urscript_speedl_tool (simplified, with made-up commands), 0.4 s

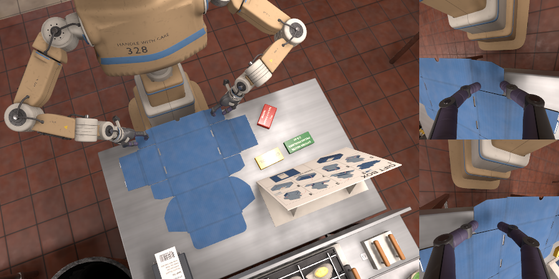R -271 1233 407, 39 91 14, 85 -41 32, 35, tips 0 -28 147, 0 23 146. L 58 1233 533, -38 91 -14, 85 41 32, 34, tips 0 28 147, 0 -23 147. Base. Camera 2081, 1 95 32, 100 -1 0

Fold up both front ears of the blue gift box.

right: speedl(in_tool([0.000, 0.042, -0.054, 0.00, 0.00, 0.00]), a=5)
right: rq_move(209)
right: set_thumb([0.000, 0.005, 0.000])
right: set_index([0.000, 0.000, 0.000])
left: speedl(in_tool([0.000, -0.041, -0.053, 0.00, 0.00, 0.00]), a=5)
left: rq_move(208)
left: set_thumb([0.000, -0.005, -0.002])
left: set_index([0.000, 0.000, 0.000])
set_base([0.000, 0.000, 0.000])
